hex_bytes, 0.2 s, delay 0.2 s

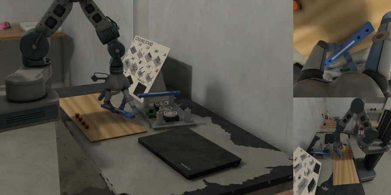R -123 585 1601, 1 100 0, 73 0 69, 22, tips 0 -21 157, 124 0 138, 0 20 158, -124 0 138. Base. Camera 641, 0 32 95, 100 -1 0

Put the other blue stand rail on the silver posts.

54690F7987FE8014D7F46800800800800800800800800800800800800800800800
